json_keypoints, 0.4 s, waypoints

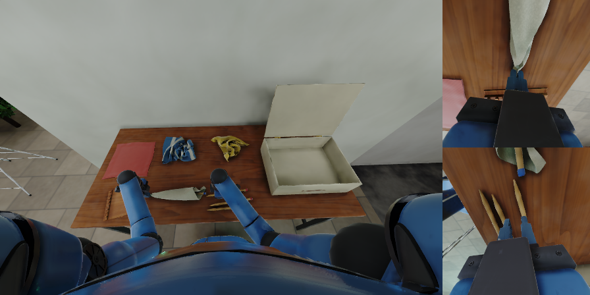R 385 -5 58, 0 0 -100, 100 1 0, 23. L 410 414 28, 0 0 -100, -100 3 0, 3. Base. Camera 104 -3 874, 60 -2 -80, -4 -100 0
{"right": {"points": [384.7, -5.3, 178.4, 363.3, -5.6, 58.4, 406.2, -5.3, 58.4]}, "left": {"points": [410.0, 413.2, 147.6, 398.7, 413.9, 27.6, 421.4, 413.1, 27.6]}, "base": [0.0, 0.0, 0.000]}

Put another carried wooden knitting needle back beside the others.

{"right": {"points": [410.5, 86.9, 166.3, 389.0, 87.4, 46.3, 431.9, 86.9, 46.3]}, "left": {"points": [410.2, 413.5, 147.6, 400.2, 414.0, 27.6, 420.2, 413.4, 27.6]}, "base": [-0.1, 0.2, 0.000]}
